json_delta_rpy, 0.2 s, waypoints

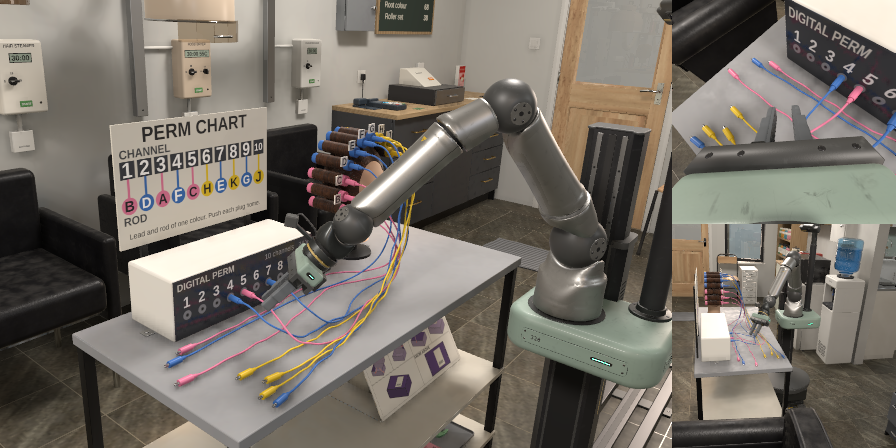R 577 -403 900, 50 -50 -71, -70 -71 0, 22. Base. Camera 1343 374 1429, -74 -59 -32, -64 77 4

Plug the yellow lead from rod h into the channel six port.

{"arm": {"position": {"x": 11.6, "y": 11.4, "z": -0.8}, "rotation": {"roll": 0.0, "pitch": 0.0, "yaw": 6.6}}, "base": {"forward": 0.0, "left": -0.1, "turn_left": 0.0}}
